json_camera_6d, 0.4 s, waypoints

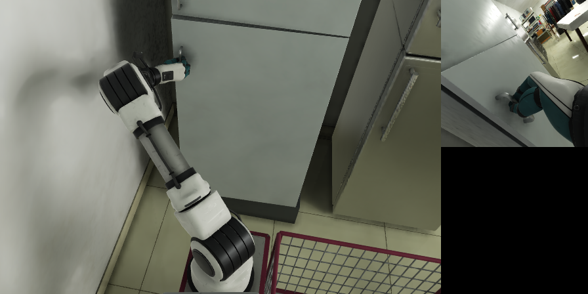R -145 -318 1425, 17 -57 81, 98 15 -9, 0, tips 14 45 123, 20 52 125, 3 51 123, -12 57 121. Camera 1880, 3 -66 -75
{"arm": {"position": [-0.145, -0.318, 1.425], "rotation": [0.070, -0.811, -0.581, 0.984, 0.152, -0.094], "gripper": 0.000, "thumb": [0.014, 0.045, 0.123], "index": [0.020, 0.052, 0.125], "middle": [0.003, 0.051, 0.123], "ring": [-0.012, 0.057, 0.121]}}

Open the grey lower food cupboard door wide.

{"arm": {"position": [-0.145, -0.295, 1.406], "rotation": [0.071, -0.826, -0.559, 0.985, 0.145, -0.089], "gripper": 0.000, "thumb": [0.020, 0.075, 0.106], "index": [0.019, 0.032, 0.116], "middle": [0.004, 0.045, 0.120], "ring": [-0.012, 0.053, 0.120]}}
